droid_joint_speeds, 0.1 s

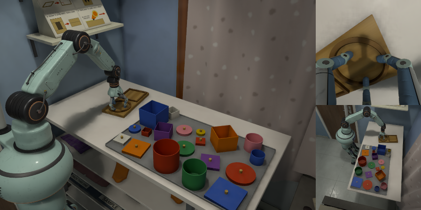R joints -11 50 86 -1 38 -119, 562 114 33, 2 0 -100, -67 75 -1, 73, tips 0 -49 147, 26 15 144, -50 20 146. Torso joints 314. Base. Camera -371 -966 862, 67 54 -51, 62 -79 -2

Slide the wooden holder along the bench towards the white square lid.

[-0.01, -0.22, 0.51, -0.03, -0.30, 0.04, 0.41, 0.000, 0.000, 0.000, 0.025, 0.019, -0.001, 0.017, 0.007, 0.001, 0.000, 0.000, 0.000, 0.00]
